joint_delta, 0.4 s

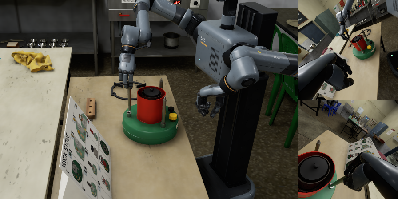R joints 106 59 -93 114 100 -40 17, 542 30 235, -1 0 -100, 50 87 -1, 6, tips 17 34 123, 24 56 124, 6 57 124, -13 42 57. L joints 106 128 -92 110 137 -82 -54, 401 452 315, 1 0 -100, -51 86 -1, 10, tips 16 -34 124, 25 -60 125, 6 -59 125, -13 -40 66. Torso joints 576. Camera 1021 1336 976, -35 -79 -51, -92 38 4

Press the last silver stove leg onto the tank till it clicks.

R499507477523448536531494t502514496i499492497m500494497r500500500 Lt500500500i500500500m500500500r500500500
